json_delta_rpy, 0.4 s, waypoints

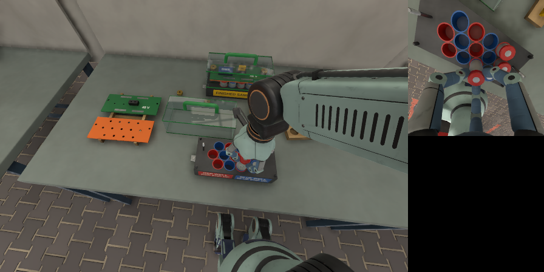R 242 120 971, 0 -1 -100, 1 -100 1, 26, tips 0 -21 146, 19 11 146, -17 10 146. Base. Camera 45 218 1417, 50 6 -86, 12 -99 0

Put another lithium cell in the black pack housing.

{"arm": {"position": {"x": 0.0, "y": 0.0, "z": -10.5}, "grip": 0.08, "thumb": {"thumb_x": 0.0, "thumb_y": 14.7, "thumb_z": -6.4}, "index": {"index_x": -20.3, "index_y": -11.3, "index_z": -10.9}, "middle": {"middle_x": 19.4, "middle_y": -9.6, "middle_z": -10.8}}}
